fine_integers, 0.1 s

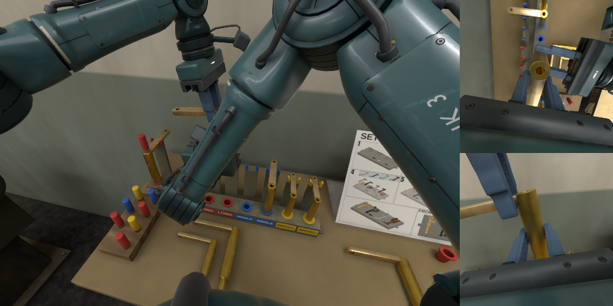R 493 -72 315, 87 -50 1, -49 -85 18, 28. L 508 -44 364, -6 -19 -98, -86 50 -4, 24. Base. Camera 115 -14 571, 76 -12 -64, -16 -99 0
49295,-7173,31488,18962,-3328,18187,2816,50763,-4371,36421,14851,-25917,2001,2391,0,0,0

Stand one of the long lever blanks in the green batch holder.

49194,-7160,31588,18964,-3334,18188,4235,50706,-4386,36490,14896,-25932,2078,49,-8,-3,1
